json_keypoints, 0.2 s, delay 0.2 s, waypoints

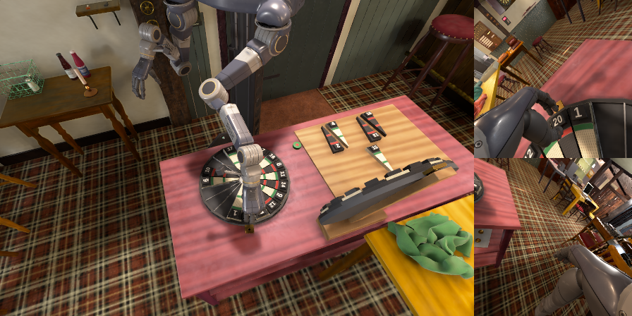R 335 -267 184, 0 0 -100, 100 0 0, 96, tips 15 -12 123, 21 106 124, 4 106 125, -13 107 122, -28 104 102. L 602 395 55, 0 1 -100, -83 -56 -1, 30, tips 15 -23 124, 24 -68 125, 7 -68 126, -10 -42 56, -22 -41 51. Base. Camera 904 545 887, -49 -31 -82, -50 87 -3
{"right": {"points": [335.4, -267.0, 303.8, 277.2, -266.8, 183.9, 393.2, -266.9, 183.7], "thumb": [14.9, -12.0, 123.1], "index": [21.1, 105.6, 124.2], "middle": [3.9, 106.3, 125.3], "ring": [-12.5, 106.7, 121.6], "little": [-28.2, 104.4, 102.2]}, "left": {"points": [601.1, 393.7, 174.6, 581.0, 380.8, 54.4, 622.1, 408.6, 54.8], "thumb": [14.8, -23.2, 124.3], "index": [23.8, -67.7, 125.3], "middle": [6.7, -67.8, 125.7], "ring": [-9.9, -41.8, 56.3], "little": [-21.8, -41.2, 51.2]}, "base": [0.0, 0.0, 0.000]}

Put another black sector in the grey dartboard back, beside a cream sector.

{"right": {"points": [335.3, -266.2, 304.1, 277.2, -266.0, 184.1, 393.2, -266.1, 184.0]}, "left": {"points": [595.1, 400.7, 204.6, 573.2, 387.5, 84.0, 620.0, 419.2, 85.3], "thumb": [14.9, -20.8, 124.3], "index": [23.8, -71.7, 125.2], "middle": [6.6, -72.8, 125.6], "ring": [-9.8, -40.7, 63.8], "little": [-20.8, -39.2, 57.6]}, "base": [-0.3, 0.2, 0.000]}
